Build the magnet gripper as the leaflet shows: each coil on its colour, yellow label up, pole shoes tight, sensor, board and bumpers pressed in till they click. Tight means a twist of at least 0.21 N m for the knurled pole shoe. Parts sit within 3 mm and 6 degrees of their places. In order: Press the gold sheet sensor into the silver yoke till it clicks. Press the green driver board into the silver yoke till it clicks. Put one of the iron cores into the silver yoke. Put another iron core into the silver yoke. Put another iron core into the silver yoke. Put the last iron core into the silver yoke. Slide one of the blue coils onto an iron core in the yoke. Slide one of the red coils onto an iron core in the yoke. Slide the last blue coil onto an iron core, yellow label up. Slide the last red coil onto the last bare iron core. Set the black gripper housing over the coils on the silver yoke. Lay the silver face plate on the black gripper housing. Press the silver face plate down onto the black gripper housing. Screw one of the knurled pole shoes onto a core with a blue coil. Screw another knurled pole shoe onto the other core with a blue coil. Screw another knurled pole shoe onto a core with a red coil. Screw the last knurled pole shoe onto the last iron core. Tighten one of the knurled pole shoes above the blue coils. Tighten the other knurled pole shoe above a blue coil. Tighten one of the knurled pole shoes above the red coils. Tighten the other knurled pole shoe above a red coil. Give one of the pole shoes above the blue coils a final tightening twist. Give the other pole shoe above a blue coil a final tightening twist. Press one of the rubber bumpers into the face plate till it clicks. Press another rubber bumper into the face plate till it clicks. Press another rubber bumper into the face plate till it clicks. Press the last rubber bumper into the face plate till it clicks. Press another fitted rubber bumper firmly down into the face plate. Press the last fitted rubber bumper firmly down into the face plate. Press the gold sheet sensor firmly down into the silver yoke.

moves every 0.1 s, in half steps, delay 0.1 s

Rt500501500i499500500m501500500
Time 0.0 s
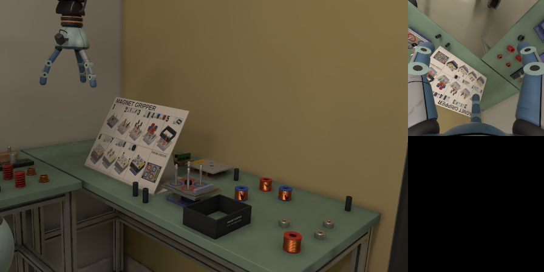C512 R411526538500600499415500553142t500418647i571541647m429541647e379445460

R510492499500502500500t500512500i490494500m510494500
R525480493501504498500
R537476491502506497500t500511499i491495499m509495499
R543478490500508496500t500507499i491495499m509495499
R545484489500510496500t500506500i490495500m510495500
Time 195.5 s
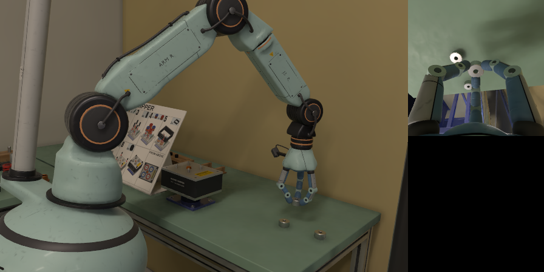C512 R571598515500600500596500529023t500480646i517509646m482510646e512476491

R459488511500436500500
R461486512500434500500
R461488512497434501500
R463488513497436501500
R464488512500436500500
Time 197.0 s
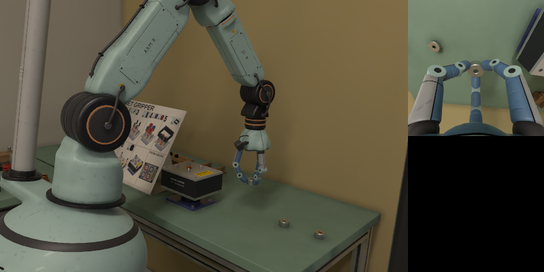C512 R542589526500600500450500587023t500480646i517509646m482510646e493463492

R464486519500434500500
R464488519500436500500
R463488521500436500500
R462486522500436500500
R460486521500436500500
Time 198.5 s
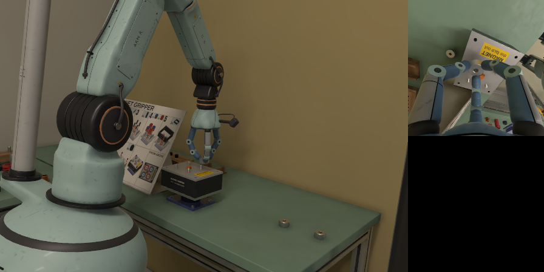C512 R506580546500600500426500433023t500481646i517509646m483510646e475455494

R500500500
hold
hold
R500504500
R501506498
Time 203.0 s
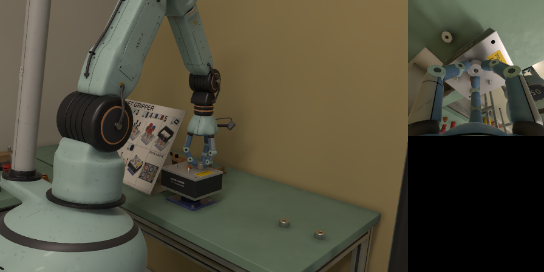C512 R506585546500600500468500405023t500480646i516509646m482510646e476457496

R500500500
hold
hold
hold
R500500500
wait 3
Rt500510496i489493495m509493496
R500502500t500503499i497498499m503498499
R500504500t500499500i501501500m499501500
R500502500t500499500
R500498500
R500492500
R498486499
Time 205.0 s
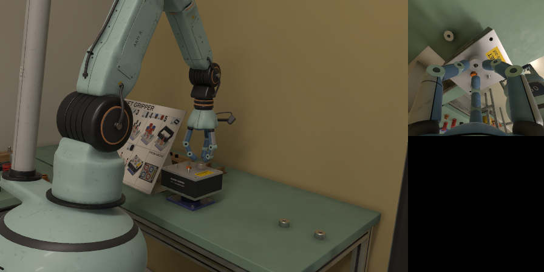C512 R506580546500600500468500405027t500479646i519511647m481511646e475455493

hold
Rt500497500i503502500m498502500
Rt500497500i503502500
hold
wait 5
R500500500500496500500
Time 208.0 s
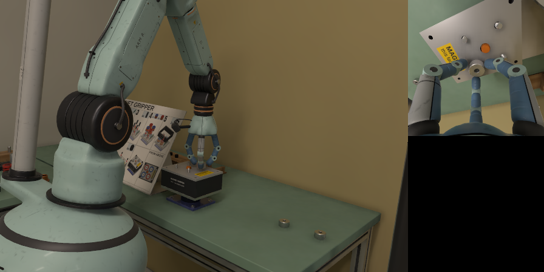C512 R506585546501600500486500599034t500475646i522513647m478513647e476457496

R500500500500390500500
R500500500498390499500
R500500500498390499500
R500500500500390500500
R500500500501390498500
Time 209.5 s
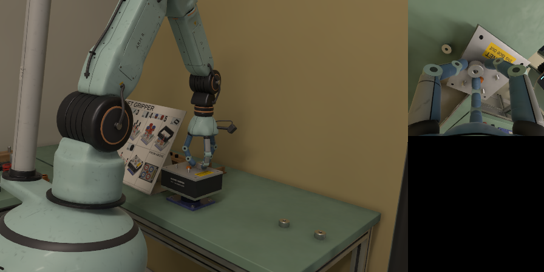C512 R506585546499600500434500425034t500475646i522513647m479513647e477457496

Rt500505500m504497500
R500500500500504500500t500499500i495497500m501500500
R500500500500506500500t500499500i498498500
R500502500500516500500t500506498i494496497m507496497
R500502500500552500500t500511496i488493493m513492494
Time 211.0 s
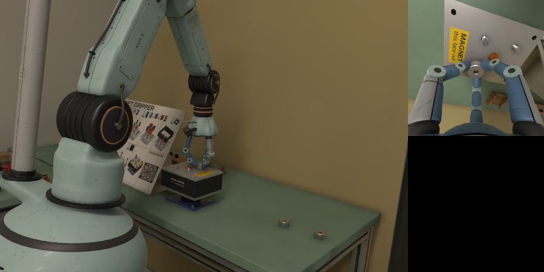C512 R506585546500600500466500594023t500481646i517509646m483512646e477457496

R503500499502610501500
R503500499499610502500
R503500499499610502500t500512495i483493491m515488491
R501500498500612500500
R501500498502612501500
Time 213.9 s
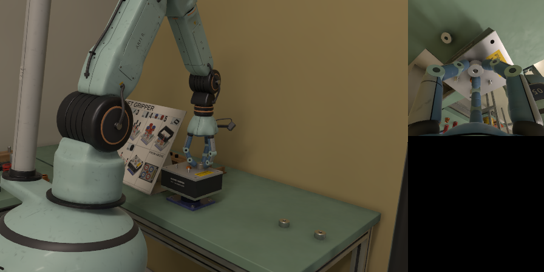C512 R506584546500600500466500406027t500478647i518510647m481511647e476457495

R498480499i500501500m501500500
R500488500i501501500
R500496500
hold
hold
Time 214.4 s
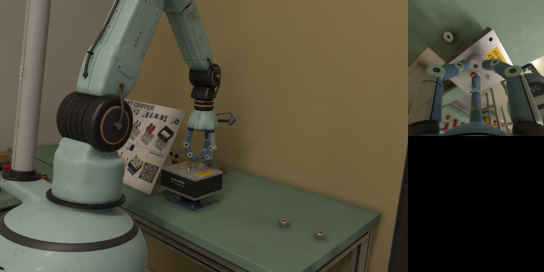C512 R506581546500600500466500406027t500478647i518510647m482511647e475456494

Rt500496500i504502500m496502500
hold
hold
hold
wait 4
R500500500500496500500
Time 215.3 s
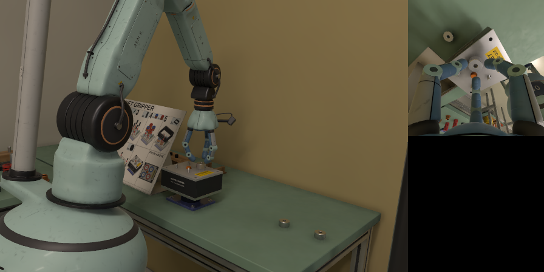C512 R506581546500600500466500406035t500475647i522512647m478513647e475456494

R500500500500486500500
R500502500500450500500
R500502500498410499500
R500504500498392499500
R500508500500390500500
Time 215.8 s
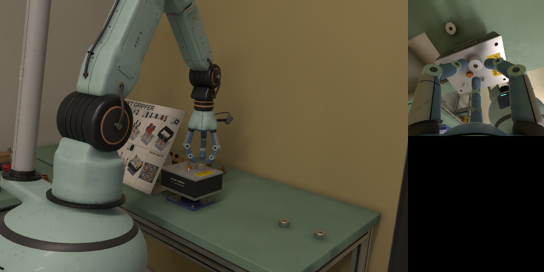C512 R506581546500600499514499401035t500475647i522512647m478513647e475456494

R500510500500390500500
R500508500499390497500
R500508500501392498500
R500508500500390500500
R500508500498388499500
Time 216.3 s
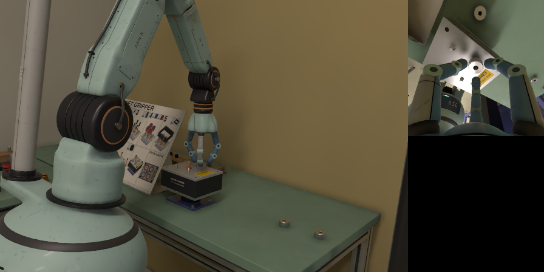C512 R506583546500600500592500461035t500475647i522512647m478513647e476457495

R499508502498388499500
R500506500500390500500
R500502500500390500500
R500498500500392500500
R500498500500390500500
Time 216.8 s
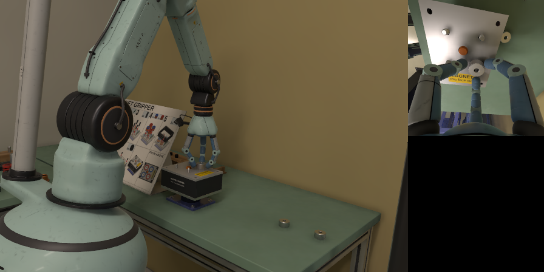C512 R506585546500600500585500553035t500475647i522512647m478513647e476457496

R502500501499388497500
R500500500499390497500
R500500500498388499500
R500500500500388500500
R500500500500392500500
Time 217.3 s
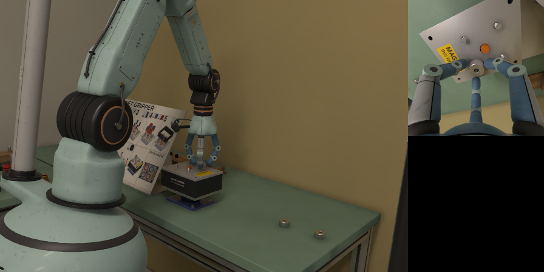C512 R506585546500600500486500599035t500475647i522512647m478513647e476457496

R500500500498390499500
R500500500499390497500
R500500500501390498500
R500500500500390500500
R500500500498390499500
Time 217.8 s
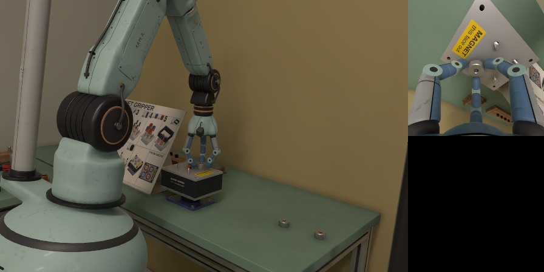C512 R506585546500600501407499538035t500475647i522512647m478513647e477457496

R500502500498390499500
R500504500498388499500
R500504500501390498500
R500502500501398498500
R500500500500436500500
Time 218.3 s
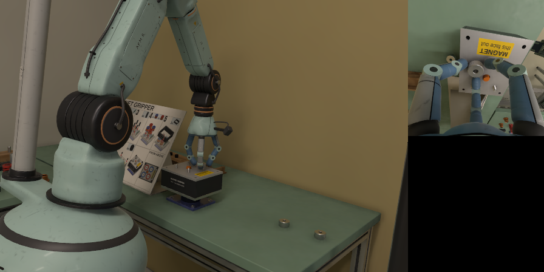C512 R506585546500600500421500439035t500475647i522512647m478513647e477457496

R500500500500478500500
hold
hold
Rt500505500i495497500m504497500
hold
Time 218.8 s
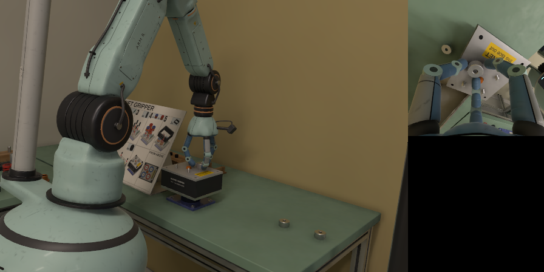C512 R506585546500600500433500425034t500475647i521512647m478513647e477457496

R500500500500502500500t500505500m504497500
R500500500500504500500t500501500i495497500m505497500
R500500500500506500500t500501499i498499499m502499499
R500500500500516500500t500506497i492496496m507496496
R500500500500552500500t500512495i487493493m513492493
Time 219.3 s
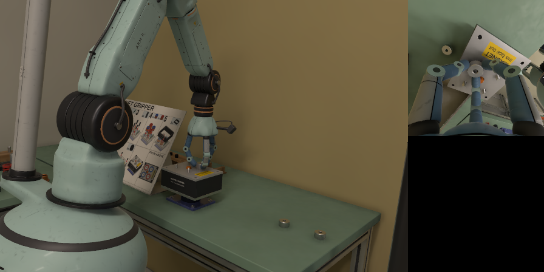C512 R506585546500600500428500430026t500478646i517509647m482511647e477457496

R500500500500588500500t500514494i483491491m516490491
R500500500502606501500
R500500500502610501500m515489491
R500500500499610502500
R502500501499610502500
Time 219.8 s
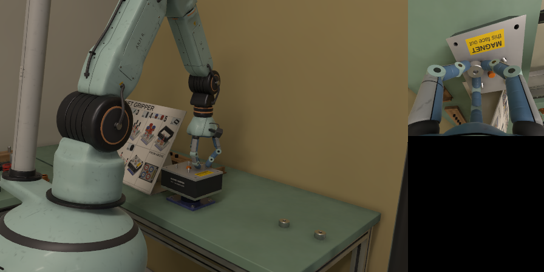C512 R506586546500600500400500507023t500480646i516509646m483511646e477457496

R502498501502610501500
R500498500502610501500
R502500501502610501500
R502500501500612500500
R503498499500610500500
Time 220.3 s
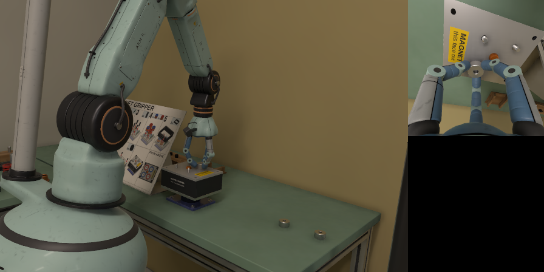C512 R506586546500600500456500590023t500480646i517509646m483511646e477457496

R503500499502610501500
R501500498502610501500
R501498498502610501500t500512495i483492491m514488492
R501500498502610501500
R501500498502610501500
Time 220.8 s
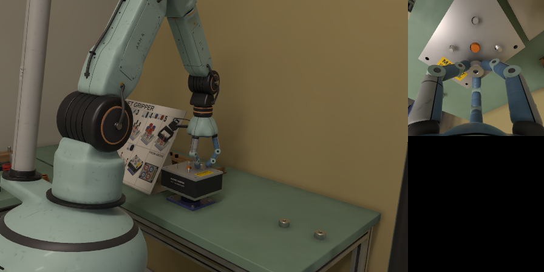C512 R506586546501600500564499577023t500480646i517509646m483511646e477457497

R501500498501610503500
R501500498499608502500
R501500498500610500500
R499500497500610500500
R499498497502612501500
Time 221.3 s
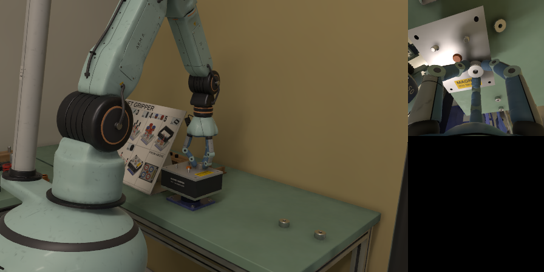C512 R506586546500600500599500483023t500480646i517509646m483511646e477457497

R499500497502610501500
R499500497500610500500
R499500497499610502500
R498500499501610503500i482493491m513488492
R498500499502610501500
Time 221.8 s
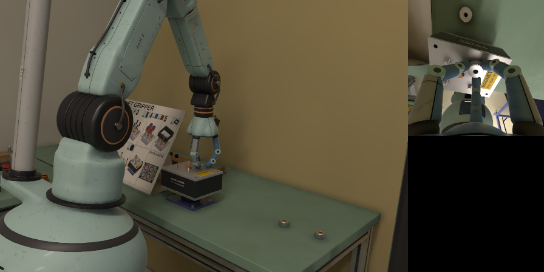C512 R506586546500600500536500407023t500480646i517509646m483510646e477458497

R498500499500610500500
R498500499500602500500
R498500499500564500500
R500498500500522500500
hold
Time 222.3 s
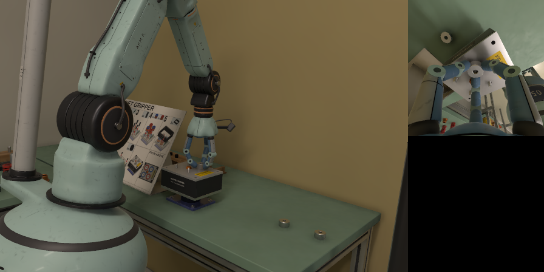C512 R506586546500600500467500406023t500480646i516509646m482510646e477457497

hold
Rt500506497i492496496m507494496
Rt500499500i500499500m501500500
Ri501501500m499501500
R499496502
R499492502
R498488499
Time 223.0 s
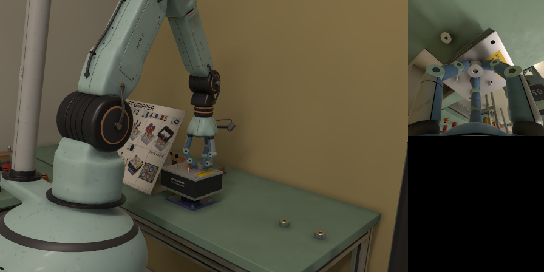C512 R506585546500600500467500406028t500478647i518511647m480511647e477457496

R498484499m501499500
R500480500i499499499
R500484500i501500500
R500492500i502500500
hold
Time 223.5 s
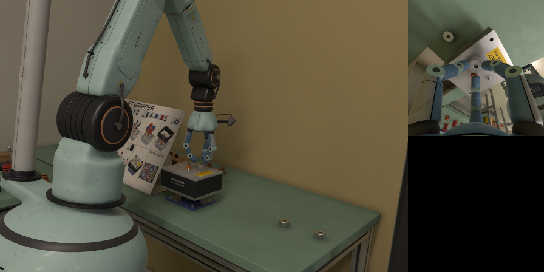C512 R506581546500600500467500406026t500479646i517510646m481510646e475456494

Rm500501500
Rt500499500
Rt500496500i503502500m497502500
hold
hold
Rm498501500
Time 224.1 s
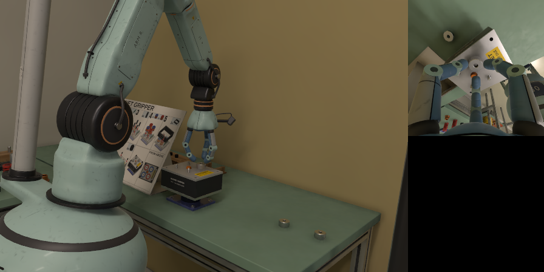C512 R506581546500600500467500406034t500475646i522512646m478512646e475456494

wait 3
R500500500500498500500
R500500500500496500500
R500500500500486500500
R500502500500450500500
R500502500498412499500
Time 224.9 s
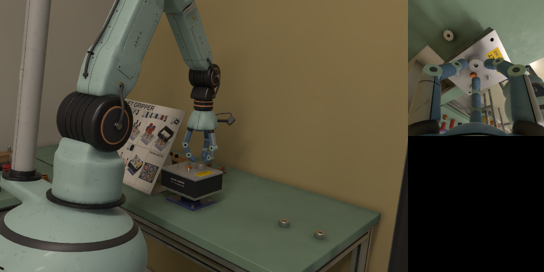C512 R506581546500600500477500403035t500475646i522512646m478513646e475456494

R501506498498392499500
R500508500500390500500
R500508500500390500500
R500508500498390499500
R500510500498390499500
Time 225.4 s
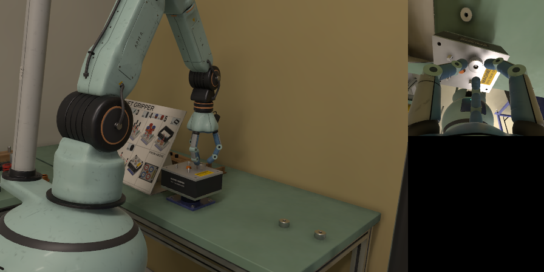C512 R506582546500600500562500421035t500475646i522513647m478513646e476456495

R500510500500390500500
R501508498500390500500
R501506498500388500500
R500504500500390500500
R500502500499388497500
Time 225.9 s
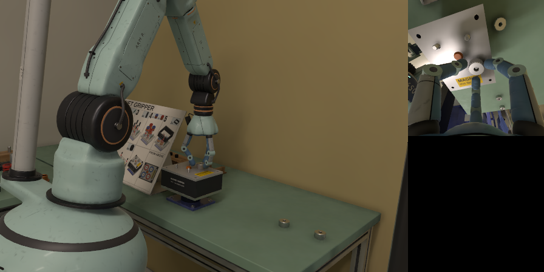C512 R506585545500600500597500525035t500475646i522513647m478513646e477457496

R500500500499390497500
R499500502500390500500
R502500501500390500500
R502500501498390499500
R500500500498390499500
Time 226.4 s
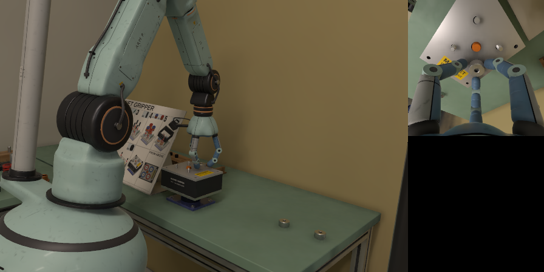C512 R506585546500600501527499596035t500475646i522513647m478513646e476457496

R500500500498388499500
R500500500500390500500
R500500500500390500500
R500500500499390497500
R500500500499388497500
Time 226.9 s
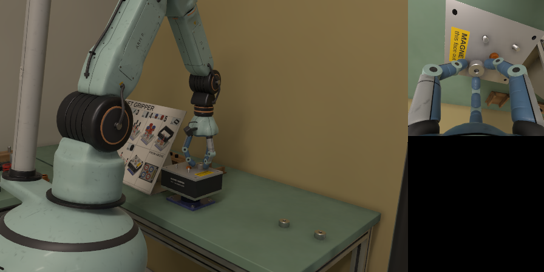C512 R506585546500600500438499579035t500475646i522513647m478513646e477457496

R500500500500390500500
R500500500500390500500
R500502500499390497500
R500504500499392497500
R500504500500390500500
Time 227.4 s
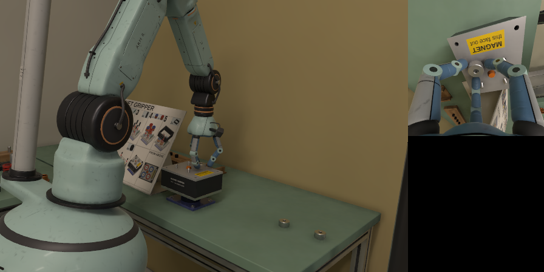C512 R506585546500600500403500475035t500475646i522513647m478513646e477457496

R500502500500398500500
R500500500500436500500
R500500500500478500500
R500500500
hold
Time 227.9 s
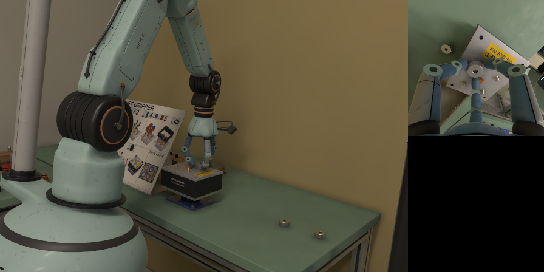C512 R506586546499600500435500424035t500475646i522513647m478513646e477457497

Rt500504500i496498500m504498500
hold
Rt500504500i496498500m504498500
R500500500500502500500t500504500i496497500m504497500
R500500500500504500500t500499500i496497500m500499500
R500500500500506500500t500499500i498499500
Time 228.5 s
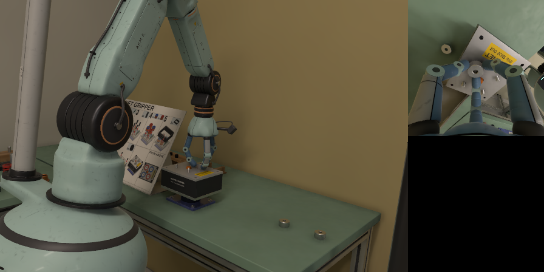C512 R506586546499600500434500425026t500478647i518510647m481511647e477457497

R500500500500516500500t500505498i494497497m507496497
R500500500500552500500t500510496i489494494m512493494
R500500500500590500500i490495495
R500500500500606500500t500509496i489495494m512492494
R500500500502610501500t500510496i487494493m513491493
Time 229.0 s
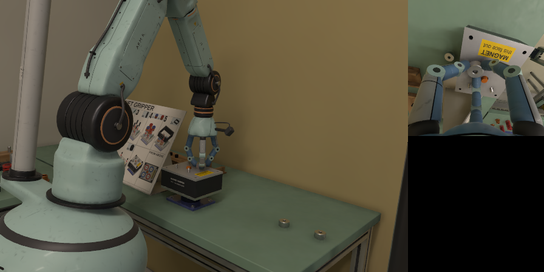C512 R506586545500600500410500456024t500479646i516509646m482511646e477457497

R500500500502610501500t500511495i485493492m514490492
R502500501499612502500t500512495i484492491m516488491
R502500501499610502500
R502498501502610501500
R503498499502612501500
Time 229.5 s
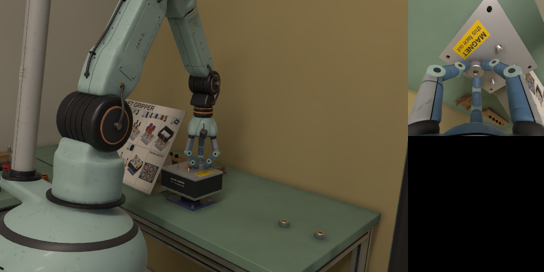C512 R506586546500600500423500564023t500480646i516509646m483512646e477457496

R503500499500610500500
R503500499500608500500i483493491
R503498499502612501500
R503498499501612503500
R501500498501610503500
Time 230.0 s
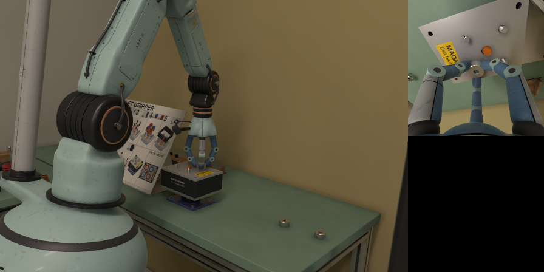C512 R506586546501600500517500599023t500481646i517509646m483512646e477457497

R502500497500610500500
R502498497500610500500
R502500497502612501500i482494491m514487491
R502500497502612501500
R502498497499612502500
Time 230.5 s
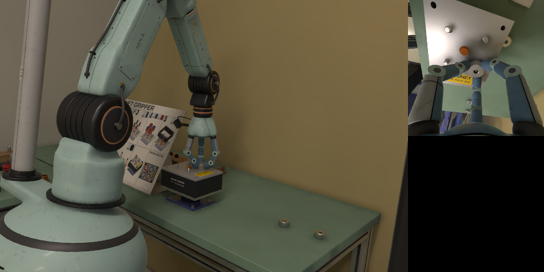C512 R506586546501600500594499534023t500480646i517509646m484511646e477457497

R502500497499610502500
R500500496500610500500
R500500496502612501500
R499500497502610501500
R499500497500610500500
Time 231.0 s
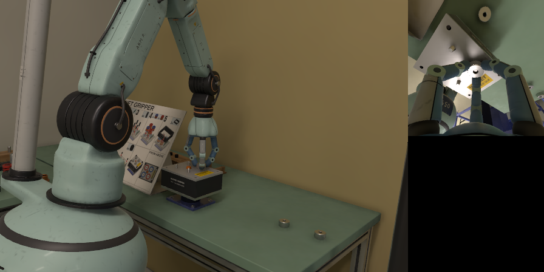C512 R506586546500600500576500435023t500480646i517509646m483511646e477458497

R499500497499608502500
R499500497499608502500
R499500497500610500500
R498500499500602500500
R498498499500564500500i483495492
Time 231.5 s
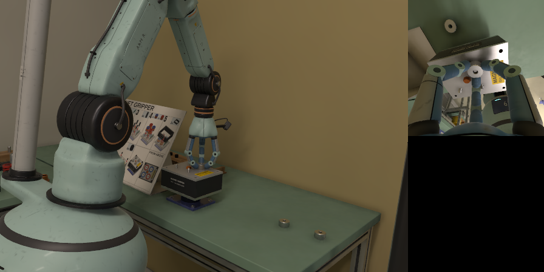C512 R506586546500600500484500401023t500480646i516509646m483510646e477458497

R498498499500524500500
R498500499500504500500t501510495i485497493m512490493
Rt501512495i483496492m514489492
Rt500509496i487496494m512491494
Rt500503499i496498498m504497498
